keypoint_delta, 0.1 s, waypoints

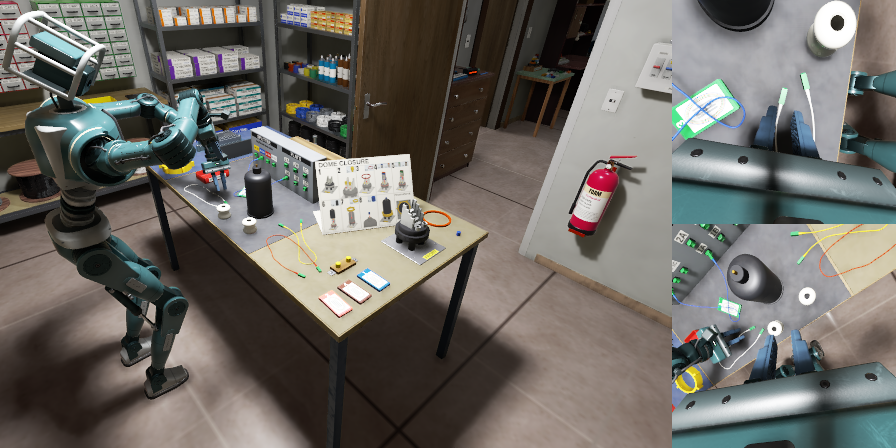R -400 551 1284, 23 94 24, 33 15 -93, 20. L -481 814 1511, 19 94 -28, -83 0 -56, 20. Base. Camera 884, 2 55 84, 100 -3 0

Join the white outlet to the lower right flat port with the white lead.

R500500500 L504507497501501501501501501 B500500500
